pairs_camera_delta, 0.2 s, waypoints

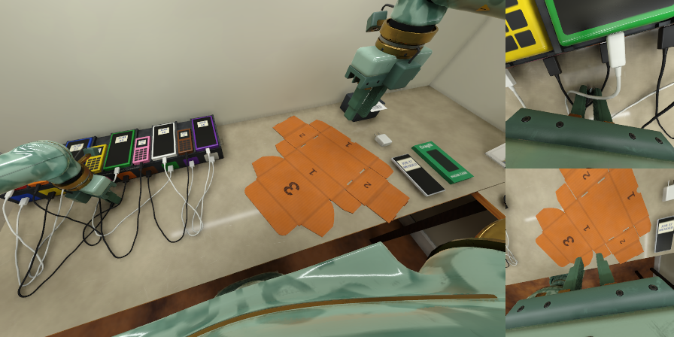R 229 -124 369, 0 56 83, 96 -23 16, 25. L -440 96 530, 1 55 84, 98 15 -11, 14. Base. Camera 1268, 0 -56 -83

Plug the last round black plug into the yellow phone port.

R: position x=+0 y=+0 z=+0 | L: position x=-2 y=+10 z=-5 rotation rx=-0.3 ry=+0.0 rz=+0.1 grip=+1 | base forward=+0 left=+0 turn_left=+0.0
